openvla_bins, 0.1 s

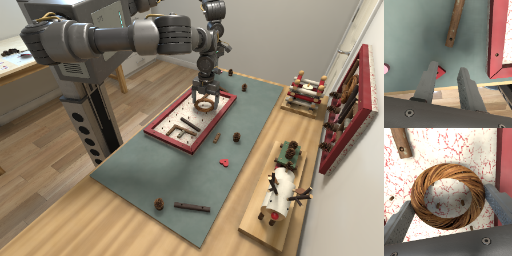R 60 -114 968, 0 74 68, 89 31 -33, 99. L 112 -318 1127, 0 74 67, -78 43 -46, 29. Base. Camera 630, 0 -74 -68

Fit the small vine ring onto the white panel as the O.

128 129 129 128 128 128 206 128 128 128 128 128 128 68 128 128 128
